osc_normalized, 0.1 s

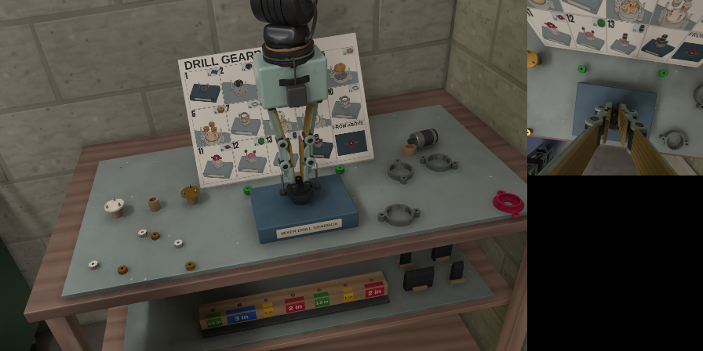R 607 -490 111, 0 0 -100, 0 -100 0, 15. Camera -162 -364 637, 82 -6 -56, -15 -98 -11

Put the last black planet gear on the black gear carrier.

[0.000, 0.000, 0.000, 0.000, 0.000, 0.000, 0.66]
